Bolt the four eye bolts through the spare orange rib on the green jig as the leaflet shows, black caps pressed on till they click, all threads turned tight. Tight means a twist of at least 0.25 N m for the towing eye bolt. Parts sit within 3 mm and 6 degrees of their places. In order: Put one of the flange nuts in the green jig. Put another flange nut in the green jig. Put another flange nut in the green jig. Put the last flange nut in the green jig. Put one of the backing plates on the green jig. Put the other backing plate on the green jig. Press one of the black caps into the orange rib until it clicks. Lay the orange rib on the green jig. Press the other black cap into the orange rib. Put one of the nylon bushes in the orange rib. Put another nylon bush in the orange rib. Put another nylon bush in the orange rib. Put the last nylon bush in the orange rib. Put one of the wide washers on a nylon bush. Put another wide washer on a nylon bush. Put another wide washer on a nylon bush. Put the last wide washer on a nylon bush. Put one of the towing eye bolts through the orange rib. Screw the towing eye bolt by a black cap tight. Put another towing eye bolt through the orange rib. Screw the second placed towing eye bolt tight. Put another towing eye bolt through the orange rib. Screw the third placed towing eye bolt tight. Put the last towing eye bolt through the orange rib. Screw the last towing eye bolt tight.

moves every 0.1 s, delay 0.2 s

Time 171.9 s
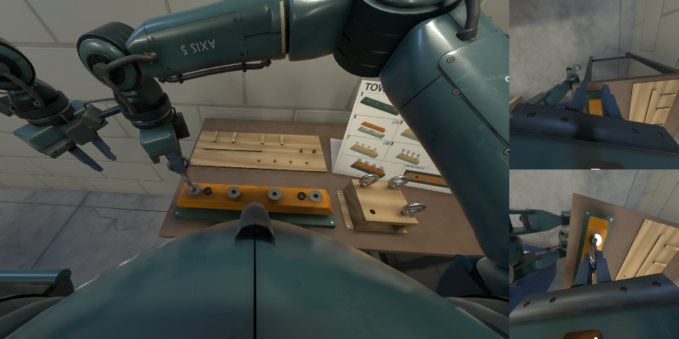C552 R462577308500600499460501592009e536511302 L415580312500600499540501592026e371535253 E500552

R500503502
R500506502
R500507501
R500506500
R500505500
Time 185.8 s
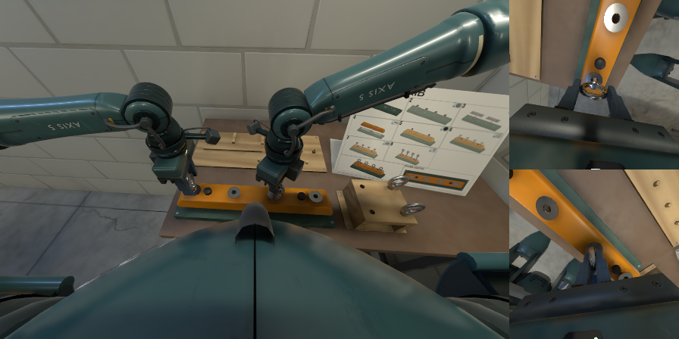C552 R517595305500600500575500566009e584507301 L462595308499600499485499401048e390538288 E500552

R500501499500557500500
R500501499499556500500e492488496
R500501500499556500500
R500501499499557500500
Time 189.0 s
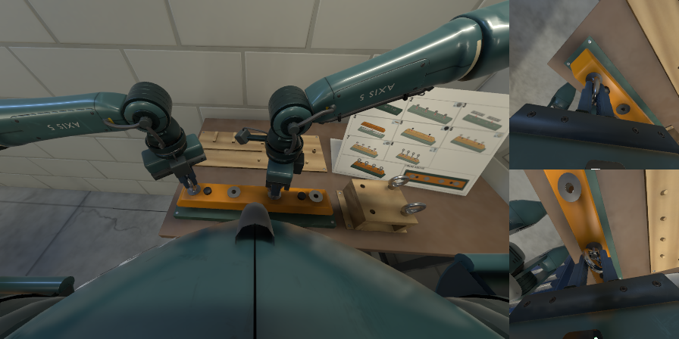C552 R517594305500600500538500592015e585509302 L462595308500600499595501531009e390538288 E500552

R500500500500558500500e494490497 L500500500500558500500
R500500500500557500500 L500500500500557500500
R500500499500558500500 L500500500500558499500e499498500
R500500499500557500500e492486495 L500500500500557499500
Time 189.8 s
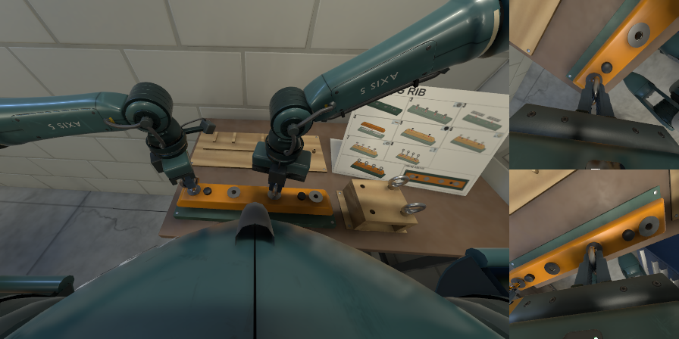C552 R517594305500600500588500453009e580499298 L462596308499600499521499402009e390538288 E500552

R499500499500468500540 L500500500500469500540e499498500
R500500500500447500539 L500500500500447500534
R500500500500443500500 L500500500500443500500
R500501501500442500500 L500501500500442500500
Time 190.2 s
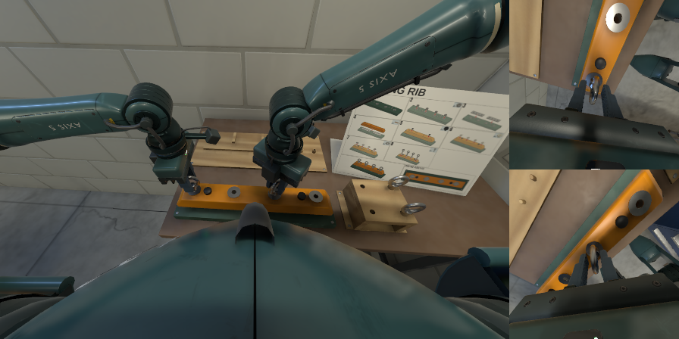C552 R517595305500600500589500454032e581502299 L462596308500600499522499402037e390538288 E500552

R500500500500443500500e505511503 L500500500500443500500e500498500
R500500500500442500500 L500500500500442500500
R500500500500443500500 L500500499500443500500
R500500500500443500500e505508502 L500500499499443500500
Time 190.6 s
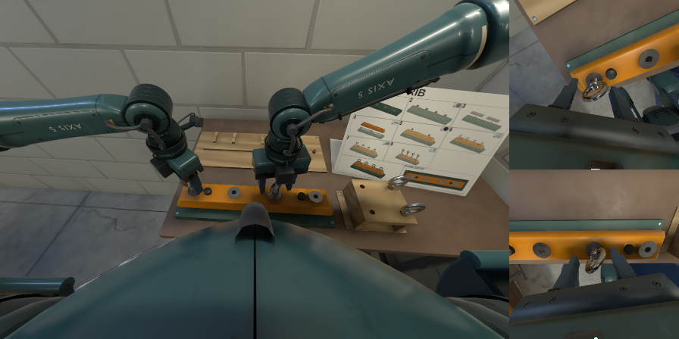C552 R517595305500600499597500526058e583506301 L462596308500600499582500443058e390538288 E500552

R500500500500443501460 L500500500499442500460
R500500500500443501460 L500500501500442500460e501498501
R501500500500443500460 L500500500500443501460
R500500500500442500460 L500500500500443500460
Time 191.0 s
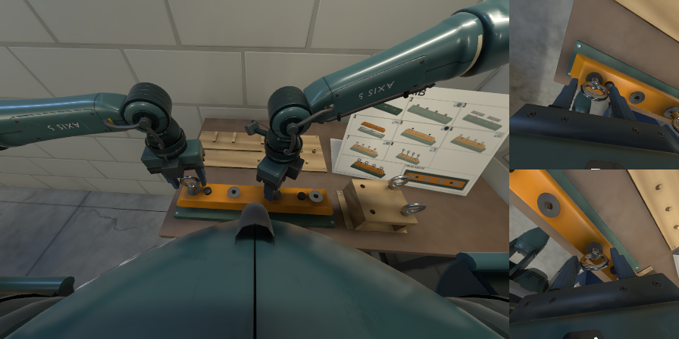C552 R517594305500600499537501593052e586510302 L462596308500600499594501533053e389538288 E500552

R500500500500446500462e502505501 L500500500500446500490
R500500500500466500500 L500500500500466500470
R500500500
L500500500499498500500
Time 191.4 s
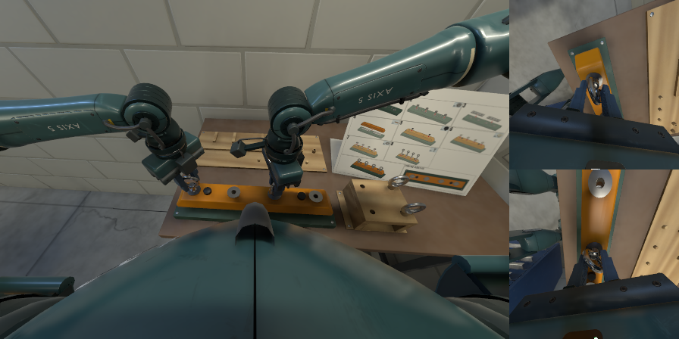C552 R517594305500600500460501592016e587513303 L462596308500600499544501590030e390539288 E500552

hold
hold
hold
R500500500500523500500 L500501500500524500500
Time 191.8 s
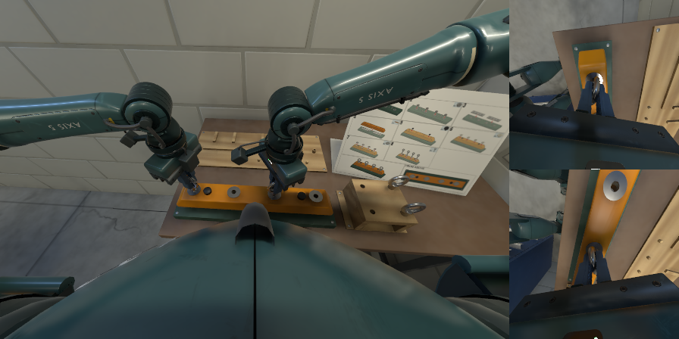C552 R517594305500600499456501590009e587513303 L462595308500600499539502592009e390539288 E500552

R500501500500546500500 L500501500500547500500e500496501
R500501500500556500500 L500501500500556500500
R500501500500558500500e496491498 L500501500500557500500
R500501500500558500500 L500501500500558500500
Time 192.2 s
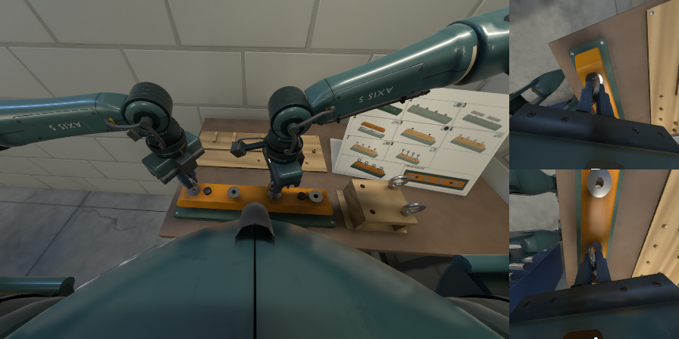C552 R517594305500600500496500600009e586512302 L462596308499600499574501567009e390538288 E500552

R500501500500557500500 L500501499500557499500
R500501500500557500500e495489497 L500501499500557499500
R500501500500557500500 L500501500500557500500
R500501499500558500500 L500501500500558500500
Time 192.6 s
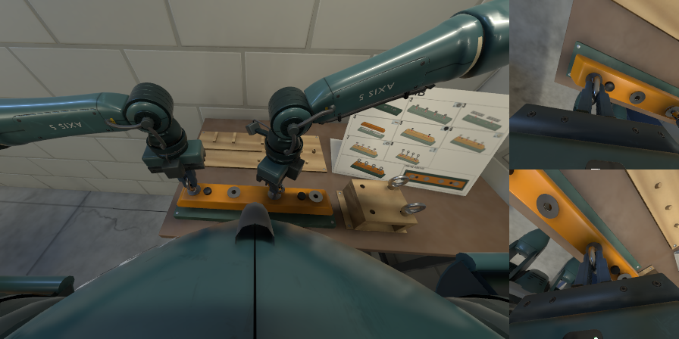C552 R517595305500600500572500569009e585507301 L462596308499600499600500490009e390538288 E500552

R500501499500557500500 L500501500500557500500e499497500
R500501499499557500500 L499501500500557499500
R500501500499557500500e491487496 L500501500500557499500
R500500500499557500500 L500501500500558500500
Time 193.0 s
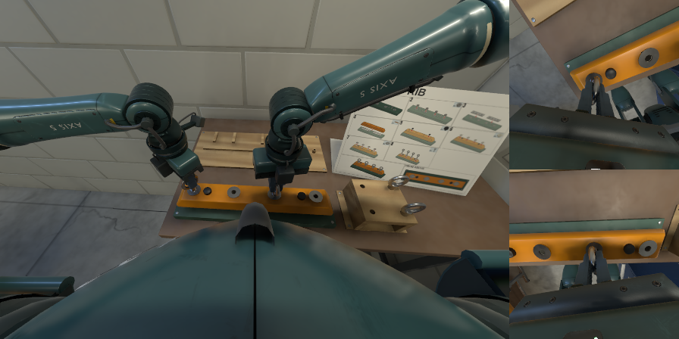C552 R517595305500600500600500492009e582503300 L462596308499600499559500419009e390538288 E500552

R499500500500549500540 L500501500500550500540
R499500499500512500540 L500501500500512500540
R500500500500469499540 L499500500500468500540
R501500501500447500538 L500499500500446500535e499498500
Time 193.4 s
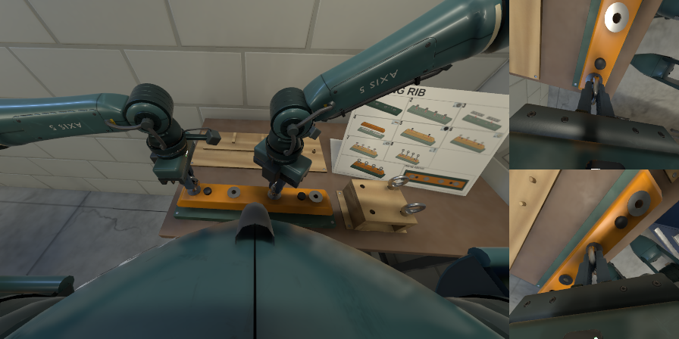C552 R517595305500600500572500430011e580499298 L462596308499600499493499400014e390538288 E500552

R500500501500443500500 L500500500500443500500
R500500500500442500500 L500500500500443500500
R500500500500443500500 L500500500500443500500
R500500500500442500500e505510503 L500500500500442500500e500498500
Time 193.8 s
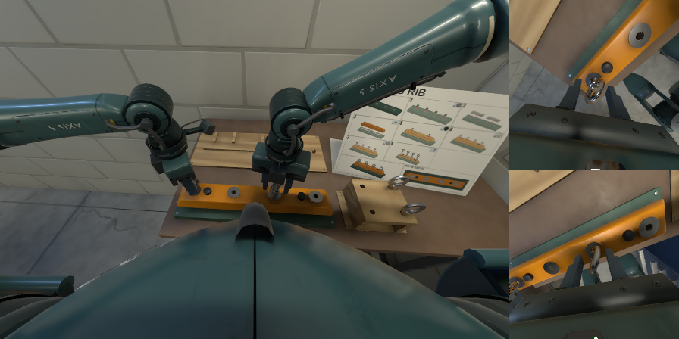C552 R517595305500600500600500494051e583505300 L462596308499600499560499420055e389538288 E500552

R500501500500443500500 L500500500500442500500
R500500500500443500500 L500500500500442500500
R500500500500443500460e504508502 L500500500500443500460
R500500500500442500460 L500500500500443500460
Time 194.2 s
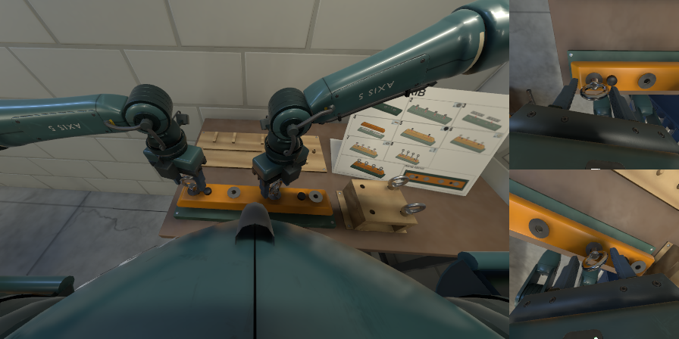C552 R517595305500600500572500570058e585509302 L462596308500600499600500491058e389538288 E500552

R500500500500442500460 L500500500500442500460
R500500500500442500460 L500500500499442500490e501499501
R500500500500450500461 L500500500499450500466
R500500500500489500500e500500500 L500500500500489500500
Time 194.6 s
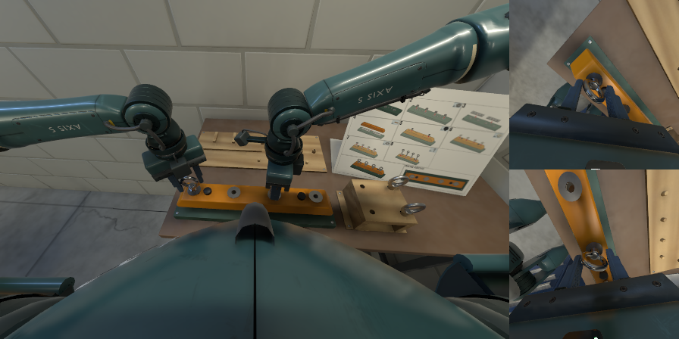C552 R517595305500600500496500600035e587513303 L462596308500600499573501568033e389539288 E500552

R500500500500531500500 L500500500500531500500
R499500500500553500500e496490498 L500500500500553500500
R500500500500558500500 L500501500500558500500
R500500500500558500500 L500501500500558500500e501498500
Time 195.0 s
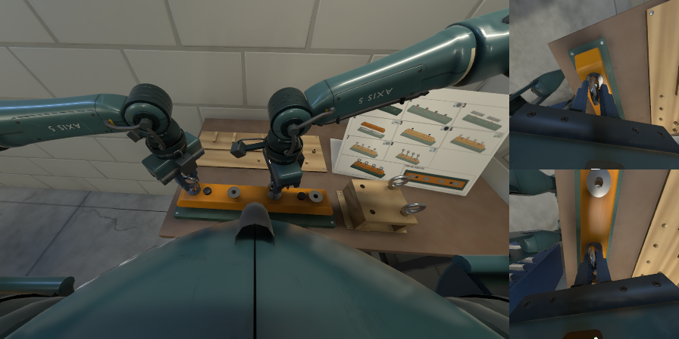C552 R517595305500600500497500600009e586512302 L462596308500600499574501567012e390539288 E500552

R500500500500558500500 L500500500500558500500
R500500500500558500500e495489497 L500500500500558500500
R500500500500558500500 L500500500500558499500
R500500500500557500500 L500500500500557499500
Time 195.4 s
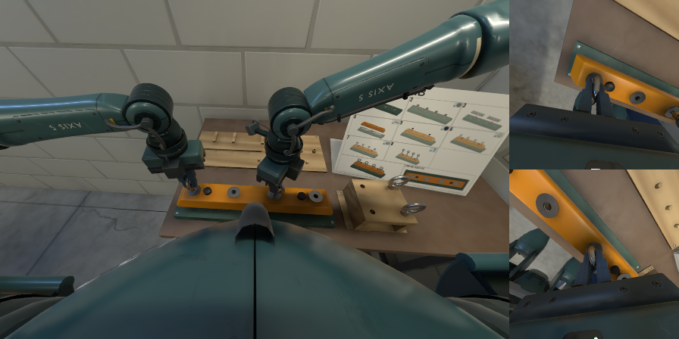C552 R517595305500600500573500569009e584508301 L462596308499600499599501490009e390538288 E500552

R500500499500557500500e494489497 L500500500500557499500e499498499
R499500499500558500500 L500500500500558500500
R499500499500558500500 L500500500500558500500
R500500500499558500500e491487495 L500500500500558500500
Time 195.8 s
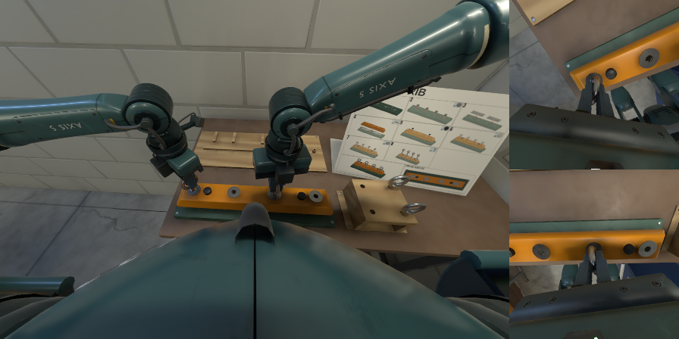C552 R517595305500600500600500492009e582503300 L462596308499600498559499419009e390538288 E500552

R500500500499554500500 L500500500500554499500
R500500500500534500500 L500500500500534499500
R500500500500513500500
L500500499500502500500
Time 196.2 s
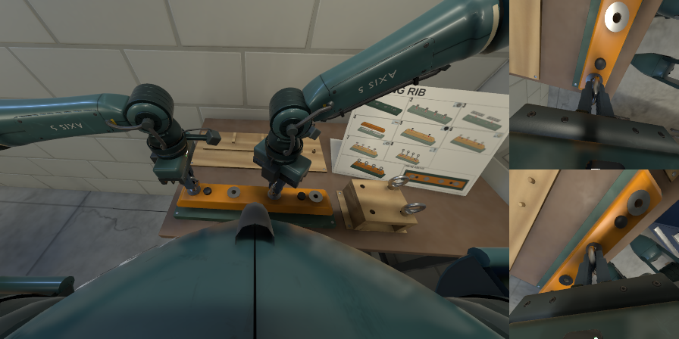C552 R517595305500600500565500424009e579498298 L462596308499600499485499401009e390538288 E500552

hold
R499500500500496500540 L500500500500497500540
R499500499500477500540 L500500500500477500540e499497500
R500500500500456500540 L500501500500455500540
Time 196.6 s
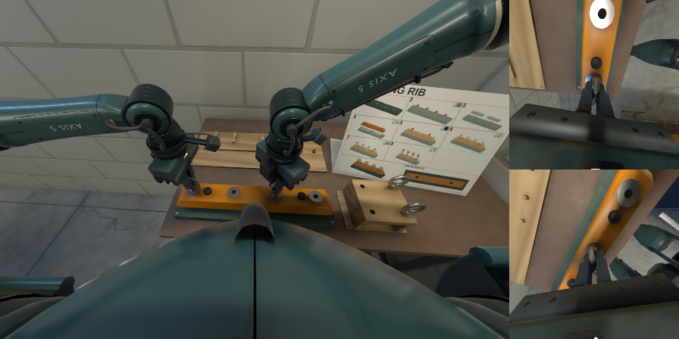C552 R517595305500600500562500422010e579499298 L462596308499600499481499402009e390538288 E500552

R501501500500445500535 L500501500500444500539
R500501500500443500500 L500500500500444500500
R500500500500442500500 L500500500500443500500e499499500
R500500500500443500500 L500500500500443500500
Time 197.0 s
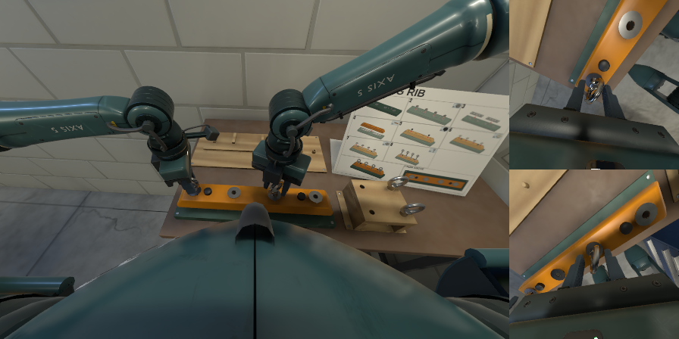C552 R517595305500600499593500463041e581502300 L462597308499600499533499405037e390539288 E500552

R500500500501443500500 L500500500500442500500
R500500500500443500500e505508502 L500500500500443500500
R500500500500443500500 L500500500500443500500e499499500
R500500500500442500460 L500500500500442500460
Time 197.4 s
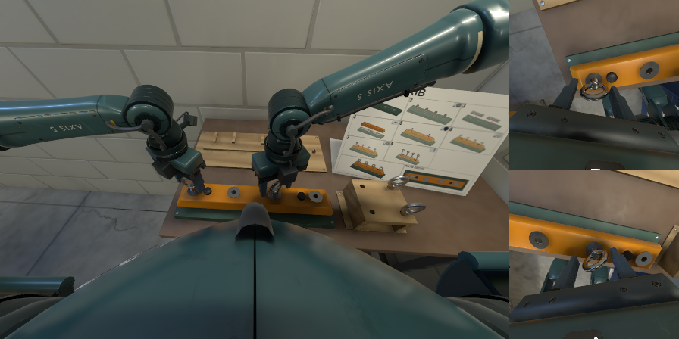C552 R517595305500600500585500553058e584508302 L462596308499600499596500471058e390539288 E500552

R500500500500443501460 L500500500500443500460
R500500500500443500460 L500500500500443500460
R500500500500443500460e503505501 L500500500500443500460e500498500
R500500500500450500464 L500500500499450500464
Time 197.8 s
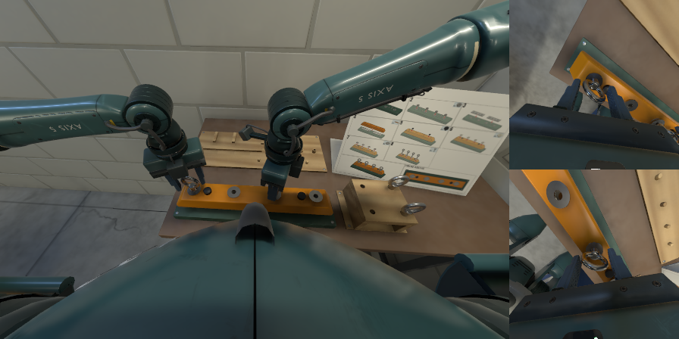C552 R517595305500600500526500597045e586511302 L462596308499600499590501543045e390539288 E500552

R500500500500489500500 L500500500499489500500
R500500500500531500500 L500500500500531500500
R500500500500553500500e497493499 L500500500501552500500
R500500500500557500500 L500500500500557500500
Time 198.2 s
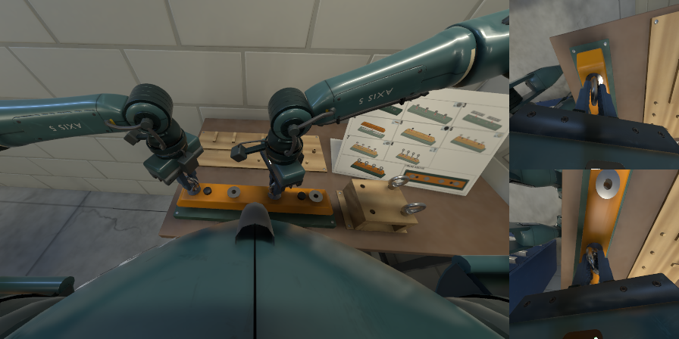C552 R517595305500600500478500598009e587513303 L462596308499600498560502580009e390539288 E500552

R500500500500558500500e495490498 L500500500500559500500
R500500500500558500500 L500500499500558500500
R500500500500558500500e495489497 L500500499500558499500e499497499
R500500500500558500500 L500500499500558500500
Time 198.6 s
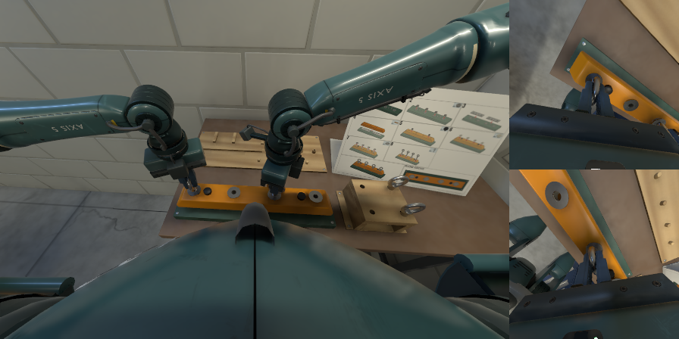C552 R517595305500600500547500588009e586510302 L462596308499600499598501521009e390539288 E500552

R500500499499557500500 L500500500500557500500
R500500499499557500500e494489497 L500500500500557500500
R500500499500558500500 L500500500500558500500
R500500499500557499500 L500500499500557500500
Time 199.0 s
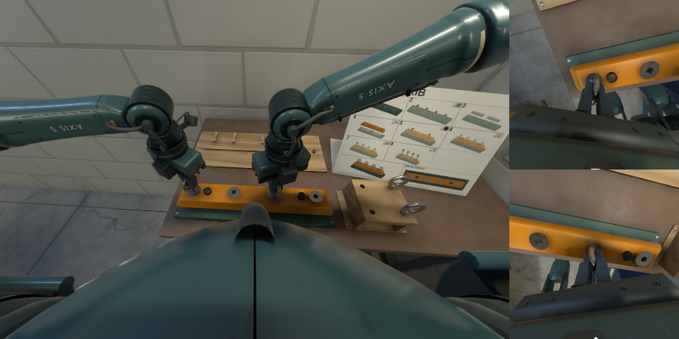C552 R517595305500600500599500513009e583505301 L462596308499600499574500433009e390538288 E500552

R500500500499558500500 L500500500500558500500e499497500
R500500500499550500540e492489495 L500500500500550500540
R500500500500511500540 L500500500500511500540
R499500500500469500540 L499500500499469499540
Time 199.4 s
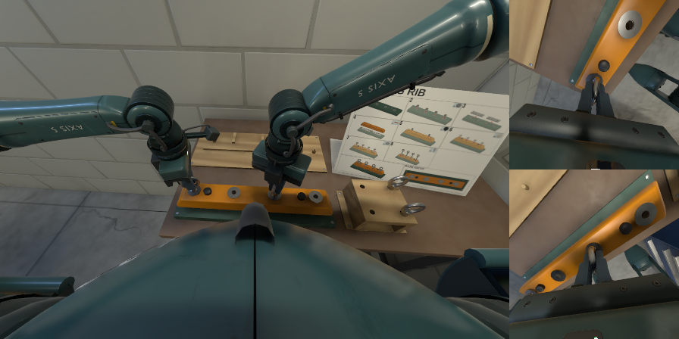C552 R517595305500600500582500443009e581502299 L462597308499600499510499401009e390538288 E500552

R500500500500447500535 L500500500499447499537
R500500500500443500500 L500500500500443500500
R500500500500442500500 L500500500500442501500e500499501
R500500500500443500500 L500500500500442500500
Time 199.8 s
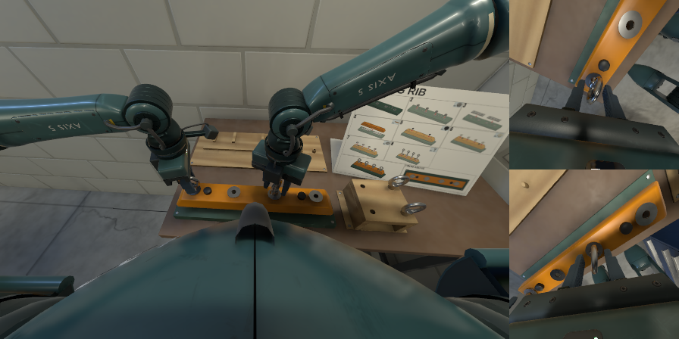C552 R517595305500600500596500473046e582504300 L462596308500600499542499409043e389539288 E500552

R500500500500442500500 L500500500500443500500
R500501500500442500500e505508502 L500500500500443500500
R500500500500443501500 L500500500500443500500e501498501
R500500500500443500460 L500500500500443500460
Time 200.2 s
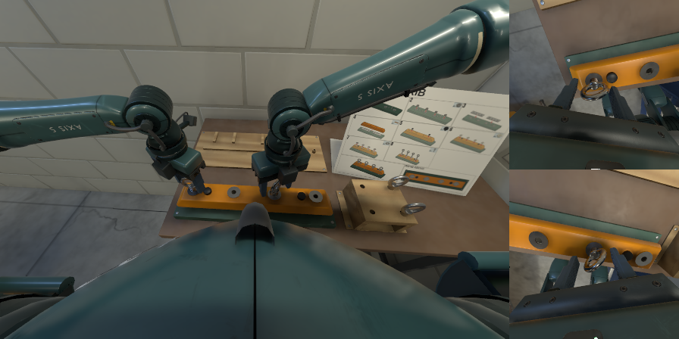C552 R517595305500600500584500554058e585509302 L462596308500600499596500471057e389539288 E500552

R500500500500443500460 L500500500499443500460
R500500500500443500460 L500500500499443500460
R500500500500442500460e503507502 L500500500500442500460
R500501500500447500464 L500500500500446501463
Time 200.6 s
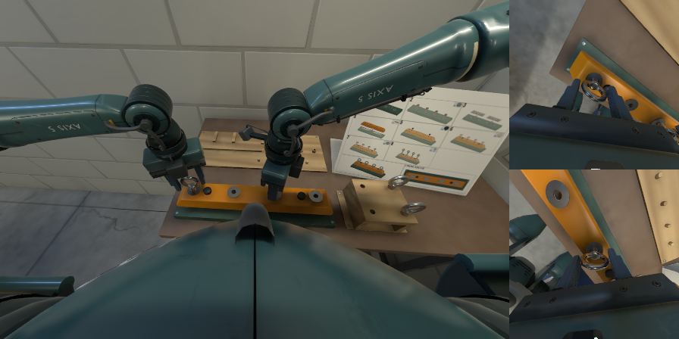C552 R517595305500600500516500599043e586512303 L462596308500600499586501551042e389539288 E500552

R500500501500466500500 L500500500500465500500
R500500501500487500500 L500501500500487500500
R500500500
hold
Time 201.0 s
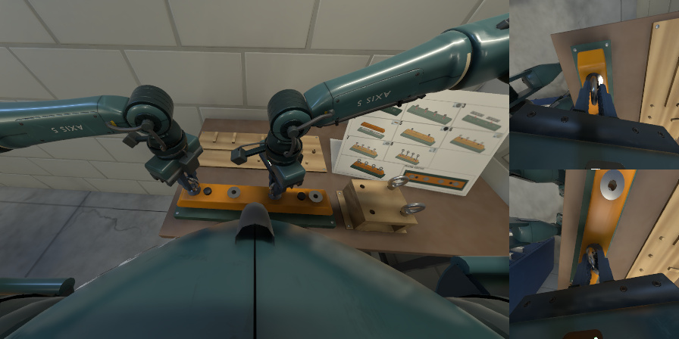C552 R517595305500600500457500590009e587515303 L462596308500600499540501592009e389540288 E500552

hold
hold
R500500500500523500500 L500501500500523500500
R500500500500546500500e498492498 L500501500500546500500e500497500
R500500500500556500500 L500501500500556500500
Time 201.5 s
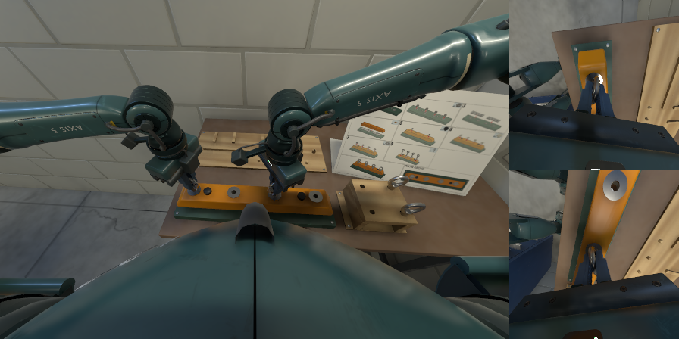C552 R517595305500600500459500591009e587514303 L462596308500600499543501590009e390540288 E500552

R500500500500557500500 L500501500500558500500
R500500500500557500500e497491498 L500501500500558500500
R500500500500558500500 L500501499500558500500
R500500500500558500500e495489497 L500501499500558500500
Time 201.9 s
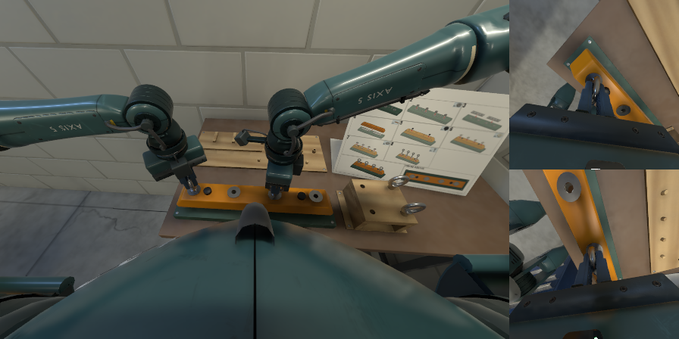C552 R517595305500600500538500593009e586511302 L462596308499600499595501531009e390539288 E500552

R500500500500557500500 L500501500500557500500e500496501
R500500499500557500500 L500501500500557500500
R500500499500557500500 L500501500500557500500
R500500500499557500500e493489497 L500501500500557500500
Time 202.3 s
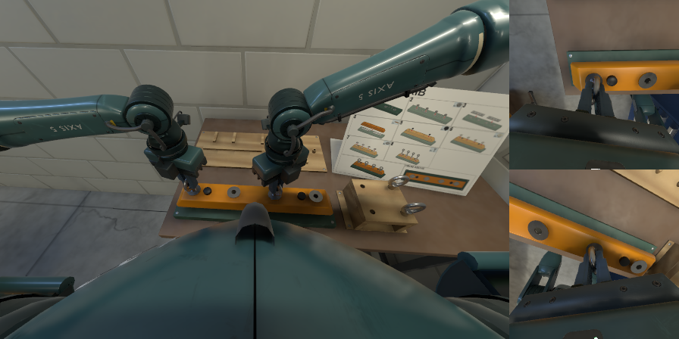C552 R517595305500600500594500533009e584506301 L462596308499600499587500450009e390538288 E500552

R500500500499558500500 L500501500500558500500
R499500499500557500500 L500501500500557500500
R499500499500550500540 L500501500500550500540
R500500500499511500540 L499500500500512499540
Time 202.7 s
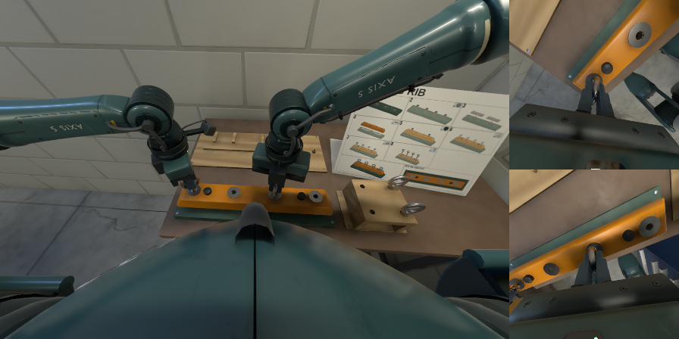C552 R517595305500600500592500462009e582503300 L462597308499600499531499405009e390538288 E500552

R500500500500469500540 L500500500500469499540e500498500
R500500500500447500537 L500500500500447500536
R500500500500443500500e506509503 L500500500500443500500
R500500501500442500500 L500500500500442500500
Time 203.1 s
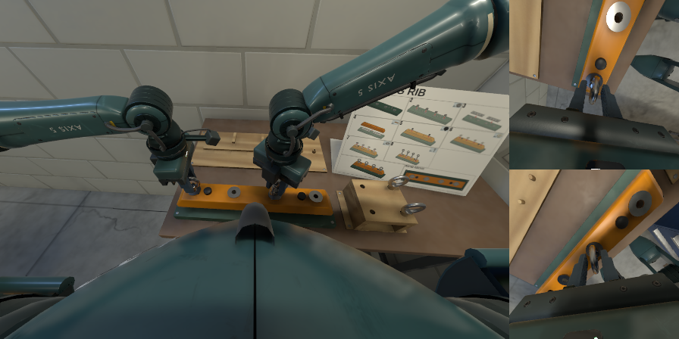C552 R517595305500600500589500454034e582503300 L462597308500600499522499403036e390538288 E500552

R500500500500443500500 L500500500499442500500
R500500500500443500500 L500500500499443500500
R500500500500443500500 L500500500500443500500e500499500
R500500500500442500500 L500500500500442500500
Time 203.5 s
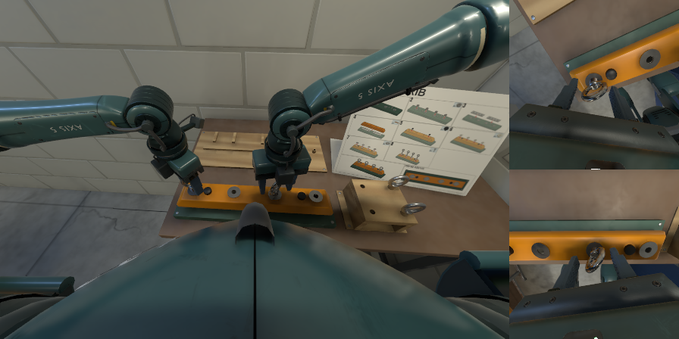C552 R517595305500600500594500535058e584508301 L462597308500600499587500452058e390539288 E500552

R500500500500442500460 L500500500500442500460
R500501500500442501460e504507501 L500500500500442501460e500499501
R500500500500443500460 L500500500500443501460
R500500500500443500460 L500500500500443500460
